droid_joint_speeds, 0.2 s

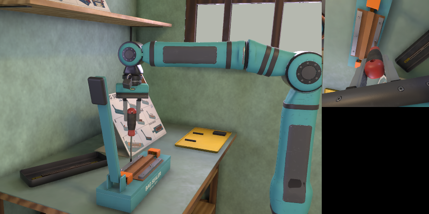R joints -28 -5 97 0 88 72, 539 254 1042, 1 0 -100, 69 72 1, 31. Camera -184 1004 1305, 61 -77 -21, -78 -63 3

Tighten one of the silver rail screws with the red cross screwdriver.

[-0.01, -0.01, 0.01, -0.03, 0.01, 2.06, 0.80]
